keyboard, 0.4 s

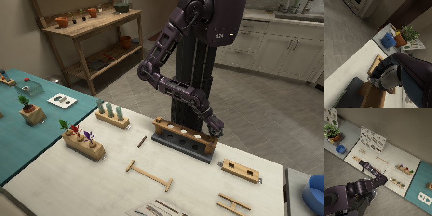R 234 594 496, 1 100 -10, 89 -5 -46, 6, tips 13 30 104, 20 48 105, 6 49 105, -8 35 48, -18 34 43. Base. Camera 724, 0 66 75, 100 0 0

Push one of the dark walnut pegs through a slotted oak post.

> a1 f1 s1 x2 thumb -1 -10 3 index 1 4 2 middle 1 2 1
